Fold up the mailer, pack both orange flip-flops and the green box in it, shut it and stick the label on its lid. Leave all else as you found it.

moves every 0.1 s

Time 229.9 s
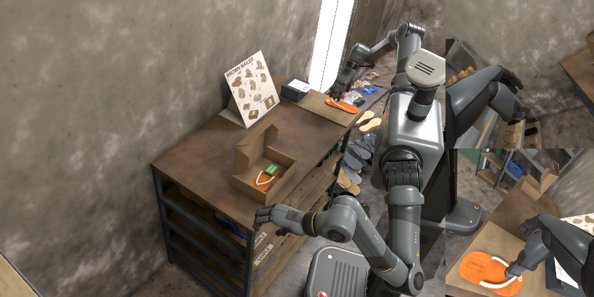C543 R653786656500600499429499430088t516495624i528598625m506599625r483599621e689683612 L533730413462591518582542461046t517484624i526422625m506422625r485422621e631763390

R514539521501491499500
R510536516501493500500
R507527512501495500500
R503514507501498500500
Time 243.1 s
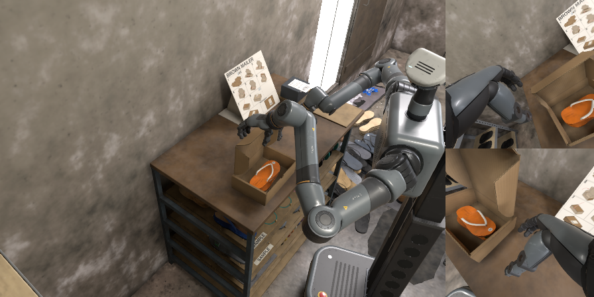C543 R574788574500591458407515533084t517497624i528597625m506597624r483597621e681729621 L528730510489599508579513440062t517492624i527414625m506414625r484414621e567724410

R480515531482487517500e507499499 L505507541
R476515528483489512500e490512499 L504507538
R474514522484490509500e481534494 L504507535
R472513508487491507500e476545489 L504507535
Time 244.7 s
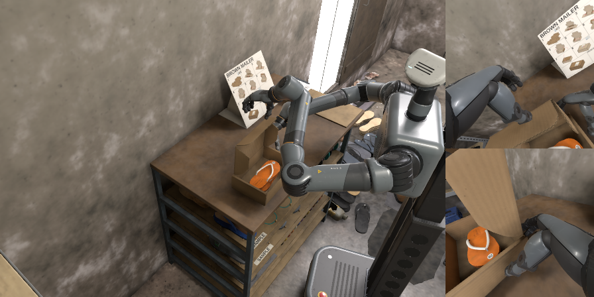C543 R549802568494571429400500508084t517497624i528597625m506597624r483597621e663751613 L535739560489599508579514440062t517492624i527414625m506414625r484414621e557726455

R501500500 L501500501
R501500500 L501500500
hold
hold
hold
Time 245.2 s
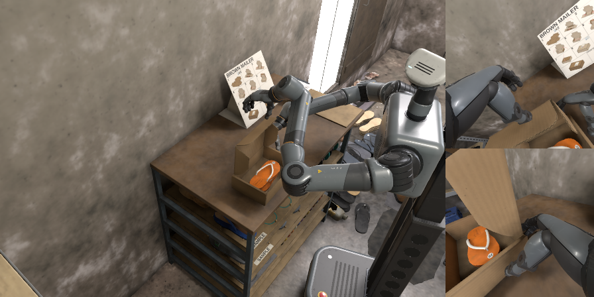C543 R549802568494571429400500508084t517497624i528597625m506597624r483597621e663751613 L535739560489599509579514440062t517492624i527414625m506414625r484414621e557726455

R500500501 L505506497
L511513493
R501500500 L514517490499500499500
L516517489499500498500e501507489
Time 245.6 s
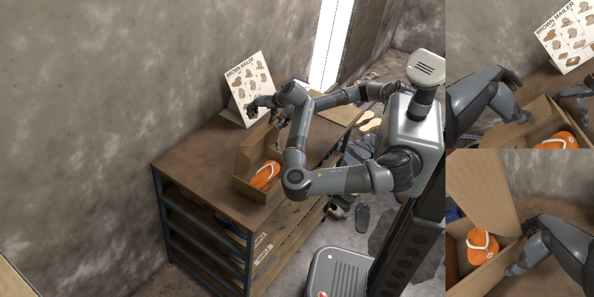C543 R549802569494571429400500508084t517497624i528597625m506597624r483597621e663751613 L539744558489599508579513440061t517492624i527414625m506414625r484414621e558729453

R502500499 L516517489498500498500
L515516489498500497500
L515516489498500497500t500501500
R501500499 L515516489498500497500
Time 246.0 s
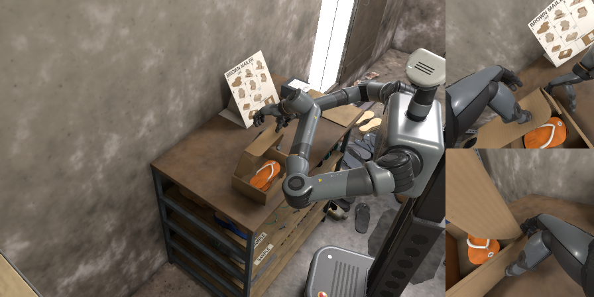C543 R549802569494570429400500508084t517497624i528597625m506597624r483597621e664751613 L547752552494600505579508439061t516492624i527414625m506414625r484414621e558733448

L514518489498500497500
L512519490497500497500
L511520492t501501500
R500500500 L510522493498500498500t501501500
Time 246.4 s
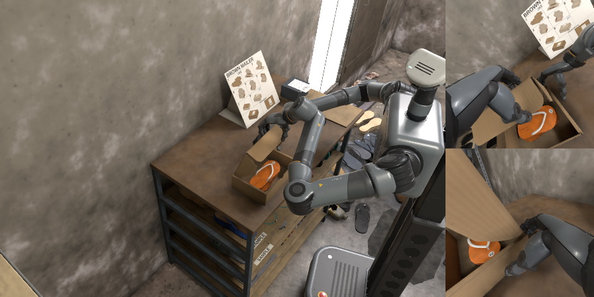C543 R550802568494571429400500508084t517497624i528597625m506597624r483597621e664751613 L552759548497600502579503439062t516492624i527414625m506414625r484414621e560737445

R501500499 L507523494
L505524496499500498500
L504525497
R500500500 L503526498500500500500i500501500r500502500e504508494
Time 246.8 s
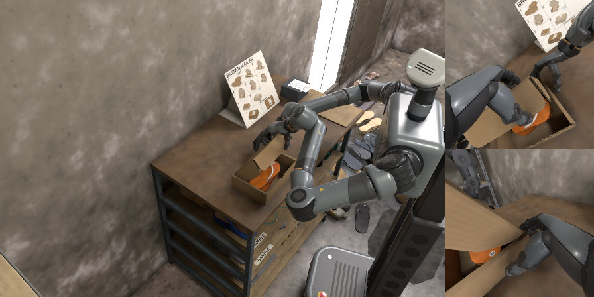C543 R550802568494571429400500508084t517497624i528597625m506597624r483597621e664751613 L555771546500600500579500439067t517496623i527413625m506413625r484414621e562741442

R500500500 L503526498502500503500t500492500i500504500m500502500r501505500
L504526496505500506500t501490500
L506525495507500509500r500501500
L507524494507499510500
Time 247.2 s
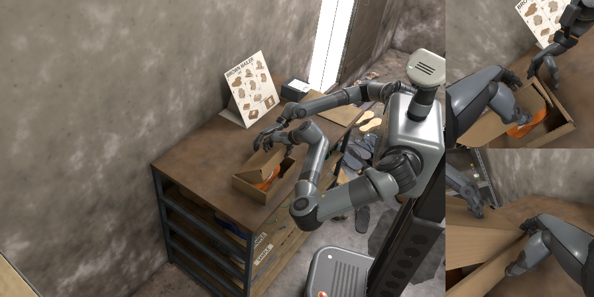C543 R550802568494571429400500508084t517497624i528597625m506597624r483597621e664751613 L557779544491599507579512440064t517495623i527415624m506414624r484418621e565747437

L507523494507499509500m500502500r500501500
L506521495506500508500r500501500
L504518496505500507500
L503514497504500505500t500495500m500502500
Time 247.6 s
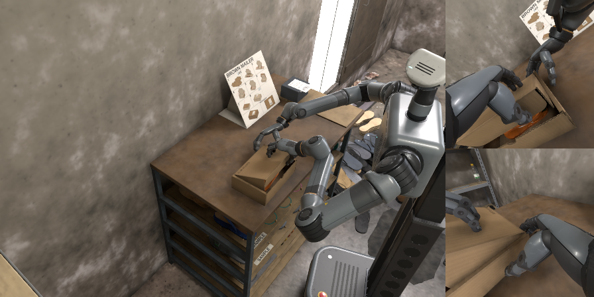C543 R550802568494571429400500508084t517497624i528597625m506597624r483597621e664751613 L560787542476595518576530442063t517493623i527415624m506413624r484418621e570753431

L502510498502500502500t500496500i500501500m500501500
Lt500498500i500500501
hold
hold
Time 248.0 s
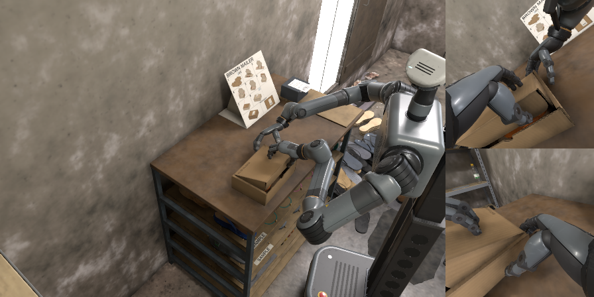C543 R550802568494571429400500508084t517497624i528597625m506597624r483597621e664751613 L560788542474595520575532443066t517496623i527414625m506412624r484417621e571754430

Lt500492501i500502500m500503500
Lt500490501i500503500m500504500
hold
R499500500
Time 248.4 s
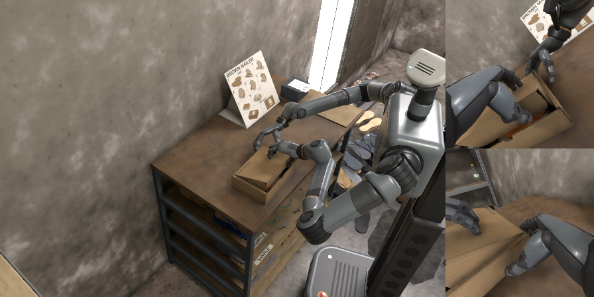C543 R550802568494571429400500508084t517497624i528597625m506597624r483597621e664751613 L560788542475595520575532443064t517494624i527414625m506412624r484417621e571754430

Lt500493500i500503500
hold
hold
R499501500500499500500 L500503499497500496500t500497500i500502500m500502500
L502504497494500493500t500499500i500499500m500499500e495494504
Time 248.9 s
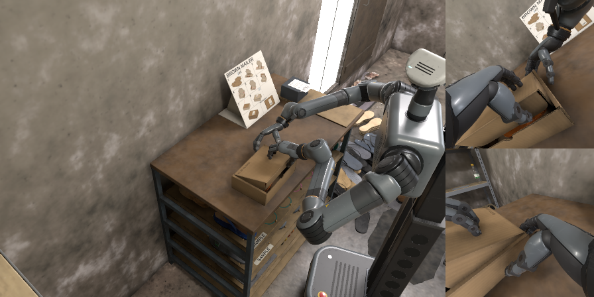C543 R550802568495571429400500507084t517497624i528597625m506597624r483597621e664751613 L561789541476595519576530442064t517494624i527414625m506412625r484418621e571754430

R498500500 L503504497492500490500t500501500r500499500
R498500501 L502505498490500488500t500501500i500499500m500499500r500498500
R498500501 L501505499491500488500t500500501i500499500r500497500
R498500501 L500505500492500489500t500501500i500499500m500500501r500496500
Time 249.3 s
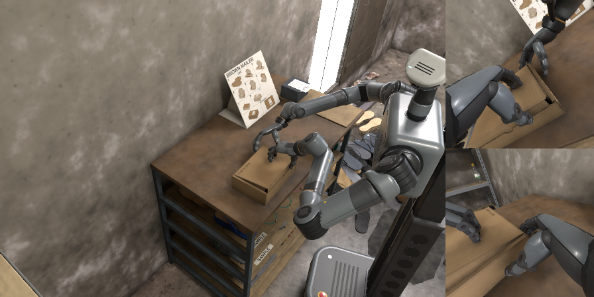C543 R549802568495571429400500507084t517497624i528597625m506597624r483597621e663751613 L562790540489599508579513440071t516497624i527411625m506407624r484416621e568751433

R498500501 L500504500493500491500i500498500m500499500
R498500501 L500504500495500493500m500501500
R498500501 L500504500496500495500m500501500
R498499501 L500504500497500496500m500502500
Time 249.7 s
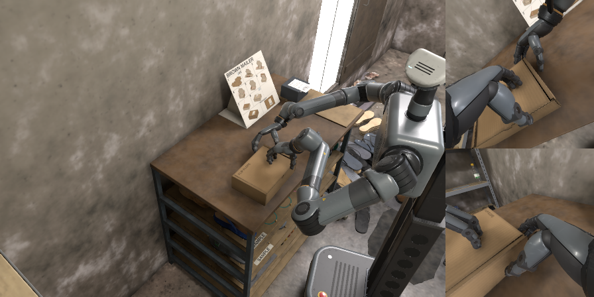C543 R548802569495571429400500507084t517497624i528597625m506597624r483597621e663751613 L562792540502600498579497439074t516498624i528410625m506406624r484413621e567750436

L500505500
L500507500498500498500
Lm500503500
Lm500503501
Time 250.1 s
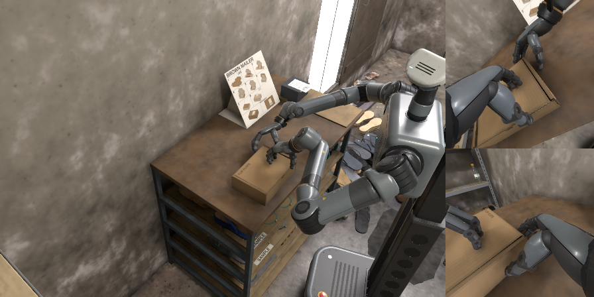C543 R548802569495571429400500507084t517497624i528597625m506597624r483597621e662751613 L562792540503600497580496440074t516498624i528410625m506406624r484413621e567750437

R499501501
Lm500503501
R500500502t500502500i500497500m500497500r500498500 L501505499t501498500i500503500m500505501r500503500
R499499509t500508500i499492500m500491500r501492500 L501497498t501496500i499505500m500506501r500505500
R501496517t500512500i499488500m500488500r501489500 L501486496r500505500e496492499
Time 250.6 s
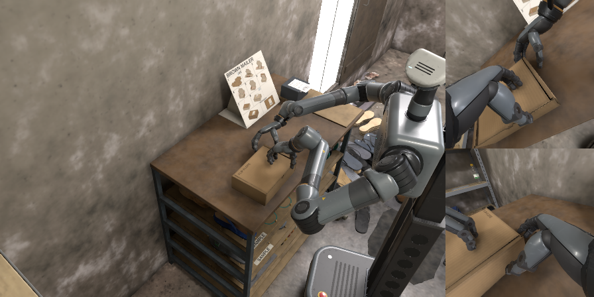C543 R548802570495571429400500507078t517499624i528594625m506593624r483594621e663751613 L563791540504600496579495440070t517497624i527412625m506409625r484415621e567750436

R512489525t500511500i499488500m500488500r501489500 L499475487500499499500t500496500i499505500m500505500r500505500e495487489
R523481529t500511500i499488500m500488500r501489500 L496473474t500496500i500505500m500505500r500505500
R531476530t500510500i499488500m500488500r501488500 L492480457500498500500t500496500i500505500m500505500r500505500
R534474530501500500500t500510500i499488500m500488500r501488500 L487489444500497501500t500496500i500505500m500505500r500505500
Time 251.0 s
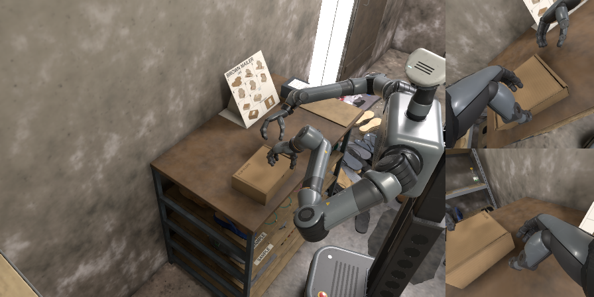C543 R559793585494571430400499508045t517514624i526576625m506576625r485578621e672744617 L560781525505600497581494441057t517492624i527419625m506416625r485422621e567745425

R536476531503503501500t500509500i500495500m500495500r500495500e537467508 L485494438500497501500t500496500i500505500m500505500r500505500e521477436
R535479531505505503500t500504500i500498500r500495500e539462506 L486495441500497500500t500496500i500505500m500505500r500505500e529481440
R528486524506505503500t500505499i500495499m500498499r500497500 L491496458500498500500t500496500i500505500m500505500r500505500e539521464
R519492517506505503500t500501500i500497500m500498500 L494498473500499501500t500495500i500505500m500505500r500504500e546557490
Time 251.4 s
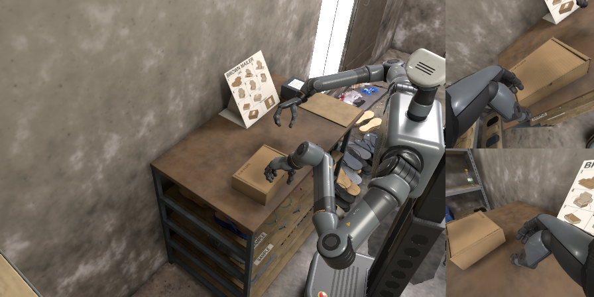C543 R571785596487575435401495514035t517521624i526572625m506572624r485572621e688729619 L555779505504600498583496444048t517488624i526424625m506421625r485427621e580743402

R513495515505505503500t500502500i500498500m500499500 L493499479t500495500i500505500m500505500r500504500e549566506
R513496514505504502500t501512498i500494499m500497500 L493500480499498500500t500495500i500505500m500505500r500504500e548559516
R514496513506504502500t500502500i500501500m500499500e512471499 L494500479t500495500i500505500m500505500r500504500e546551522
R515495513506505503500i500501500e511469497 L495499478500498500500t500495500i500505500m500505500r500504500e546545528
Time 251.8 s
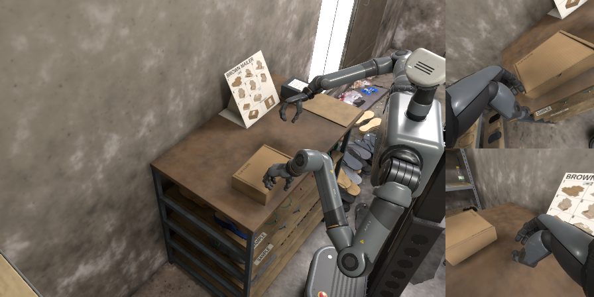C543 R577783602480580444403490520023t518528623i525567624m506569624r485571621e694718618 L552778495503600498583496445036t517482624i526430625m506428625r486432621e601768406

R517494516507506503500t499495501e514471494 L494498474t500495500i500505500m500505500r500504500e548543538
R519494518508507504500e520478491 L493498470t500495500i500505500m500505500r500504500e547537547
R520494519508508504500e525489488 L493498469499498500500t500495500i500505500m500505500r500504500e540528549
R523494521508508504500e531498485 L492498468t500495500i500505500m500505500r500504500e530519548
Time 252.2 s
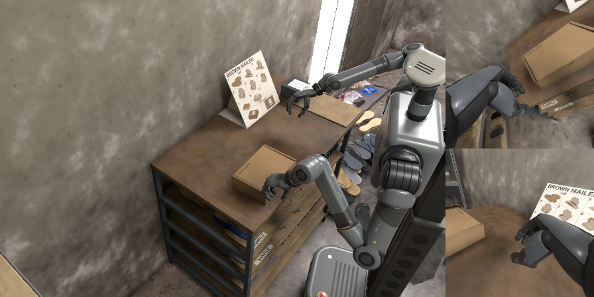C543 R586780612468585458407480530029t517524624i526569624m506570624r485571621e703708615 L549777480503600499585497447023t517476624i525437625m506434625r486438621e621783424

R527493524510509505500e540514479 L491498463500498501500t500495500i500505500m500505500r500504500e521513545
R529493528512511506500e547533471 L490498458500498501500t500495500i500505500m500506500r500504500e512507533
R533493531514512507500e548545462 L489497451500497500500t500494500m500506500r500503500e501501508
R538495535516514508500e544548453 L487496444500497500500t499494500e496494472
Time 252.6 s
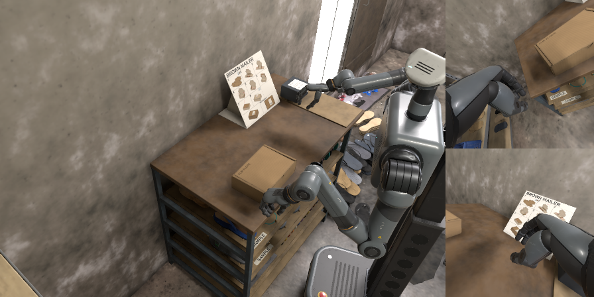C543 R599777626454587482415464539029t517524624i526569624m506570624r485571621e722720602 L544776460502600499587498451011t517469624i524442625m506441625r486442621e627787436

R541497538517515509500e536547448 L485495440500497501500t499494500e496491458
R540498537517515509500e525546447 L485495438500497501500t500498500i500501500
R540501539517515509500e515544448 L485495439501497501500t501494498i500503499m500502499
R540503541517516509500e506542451 L484495440500497501500t500498500i500501500m500501500
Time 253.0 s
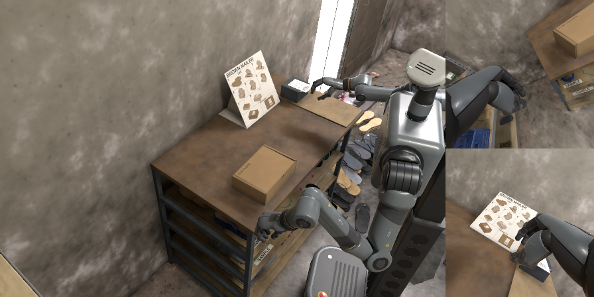C543 R617775644442580516432442545029t517524624i526569624m506570624r485571621e734740579 L537773432501600500589499454003t517464623i524444624m506443624r486442621e624783423

R538504541517516509500 L486496444500497501500i500499500e494488470
R536506539518515509500 L488497450500497500500m500499500e497487469
R526512536517513511500 L492497464i500499500
R508523532515509513500 L496498485500499501500
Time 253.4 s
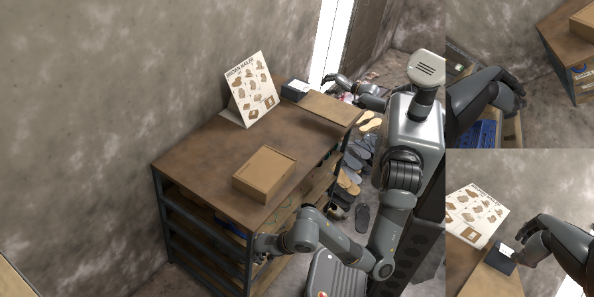C543 R631779661438562548452421539030t517524624i526569624m506570624r485571621e730757564 L533771413501600501590500457004t517464624i524443625m506443624r486442621e621779413

R493530526512504512500
R486528519509502510500
R489518511506501507500
R495507502 L501501499
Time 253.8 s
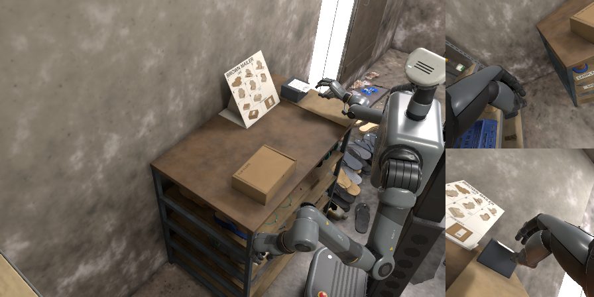C543 R626788669432547556464412530030t517524624i526569624m506570624r485571621e719767567 L532771414500600500590500457004t517464624i524443625m506443624r486442621e621779413

R499500499
hold
hold
hold
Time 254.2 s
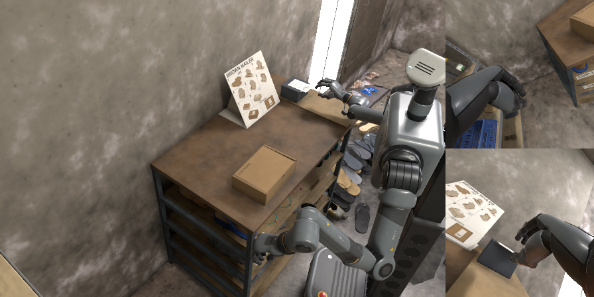C543 R626788669432547556464412530030t517524624i526569624m506570624r485571621e719767567 L533772414500600500591500458004t517464624i524443625m506443624r486442621e621779413

hold
L499500499
hold
hold
hold
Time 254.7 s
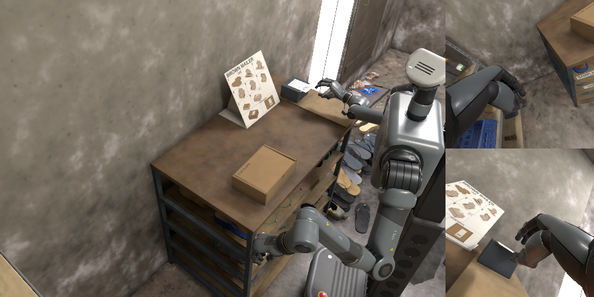C543 R626788669432547556464412530030t517524624i526569624m506570624r485571621e719767567 L532772414500600500591500457004t517464624i524443625m506443624r486442621e621779413

R496503504
R492507508 L500500500
R490508511
R489508512
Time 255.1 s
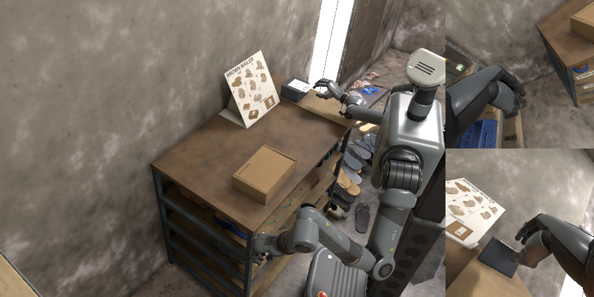C543 R623790671432547556464412530030t517524624i526569624m506570624r485571621e716768571 L532772414500600500591500457004t517464624i524443625m506443624r486442621e621779413

R488506512
R488503510
R489501509
R489501509
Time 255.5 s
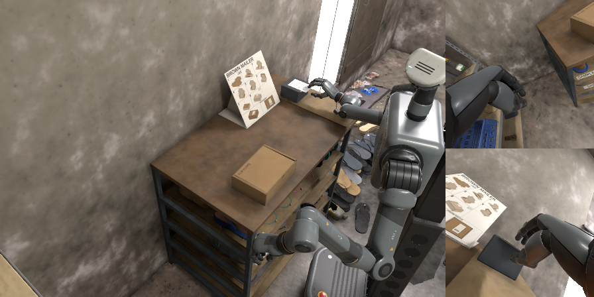C543 R618793677432547556464412530030t517524624i526569624m506570624r485571621e711770576 L532772414500600500591500457004t517464624i524443625m506443624r486442621e621779413

R490501508
R492500506
R496500504
R499500501
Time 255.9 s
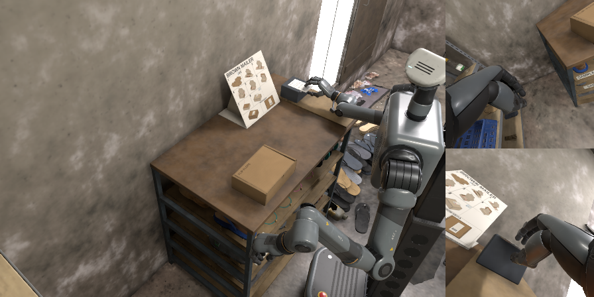C543 R614793679432547556464412530030t517524624i526569624m506570624r485571621e707771578 L532772414500600500591500458004t517464624i524443625m506443624r486442621e621779413

hold
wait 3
Rt500506500i500496500m500496500r500494500
hold
R501499500i500496500m500495500r501494500
